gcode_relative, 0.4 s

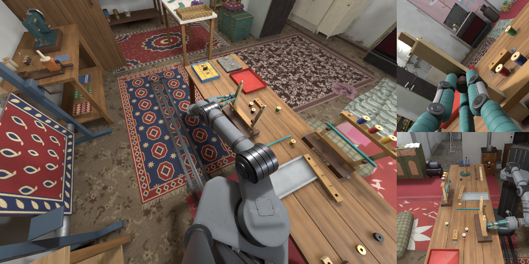R 730 189 177, 73 -68 -6, -68 -71 -21, 18. Base. Camera 4 191 854, 49 16 -86, 32 -95 0

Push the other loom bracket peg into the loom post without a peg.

G91 G1 X1.5 Y-1.5 Z0.0 A-4.8 B4.6 C0.1 S10.1
